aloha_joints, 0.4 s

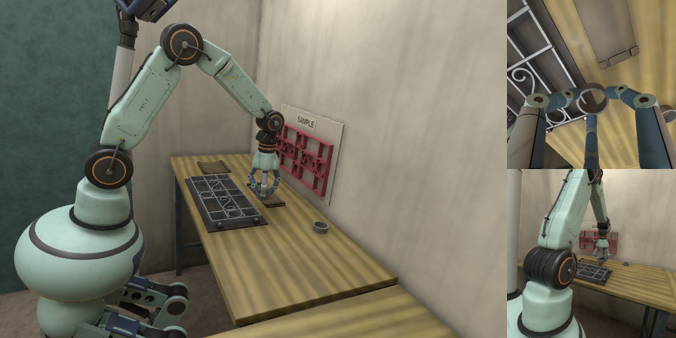R joints -13 13 107 -4 48 57, 434 96 80, 0 0 -100, 74 -67 0, 42, tips 0 -27 146, 26 15 146, -26 15 146. Torso joints 105. Base. Camera 209 -833 507, 18 92 -34, 98 -17 8
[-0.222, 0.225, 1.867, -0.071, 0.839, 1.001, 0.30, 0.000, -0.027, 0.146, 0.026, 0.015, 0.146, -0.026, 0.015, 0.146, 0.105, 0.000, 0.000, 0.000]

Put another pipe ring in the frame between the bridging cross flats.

[-0.435, 0.182, 1.988, -0.126, 0.782, 1.253, 0.19, 0.000, -0.003, 0.134, -0.004, -0.002, 0.128, 0.004, -0.002, 0.128, 0.105, 0.000, 0.000, 0.000]
